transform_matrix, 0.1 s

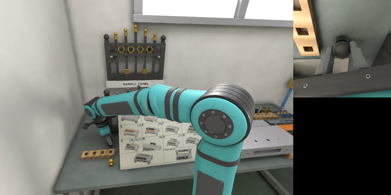R 577 187 33, -2 -21 -98, 100 -9 0, 33. Base. Camera -70 323 615, 78 -44 -44, -47 -88 3
matrix: 0.086 0.996 -0.020 0.577 0.973 -0.089 -0.212 0.187 -0.213 -0.001 -0.977 0.033; gripper: 0.033
base: 0.000 0.000 0.000

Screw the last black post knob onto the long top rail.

matrix: 0.087 0.996 -0.018 0.577 0.973 -0.089 -0.211 0.186 -0.212 0.001 -0.977 0.053; gripper: 0.000
